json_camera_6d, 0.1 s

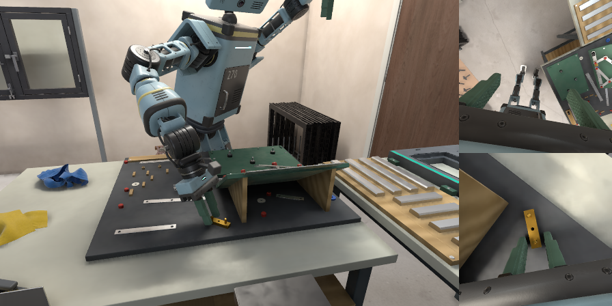R -48 165 690, 34 92 19, -46 34 -82, 28. L 381 -541 1035, 0 93 37, -47 33 -82, 110. Base. Camera 445, 0 -93 -38
{"right": {"position": [-0.048, 0.165, 0.690], "rotation": [0.820, -0.187, -0.541, -0.464, 0.336, -0.819], "gripper": 0.028}, "left": {"position": [0.381, -0.541, 1.035], "rotation": [0.882, 0.174, -0.438, -0.472, 0.331, -0.817], "gripper": 0.110}, "base": [0.000, 0.000, 0.000]}

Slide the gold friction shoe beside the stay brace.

{"right": {"position": [-0.048, 0.165, 0.690], "rotation": [0.820, -0.187, -0.541, -0.464, 0.336, -0.819], "gripper": 0.003}, "left": {"position": [0.381, -0.541, 1.035], "rotation": [0.882, 0.174, -0.438, -0.472, 0.331, -0.817], "gripper": 0.110}, "base": [0.000, 0.000, 0.000]}
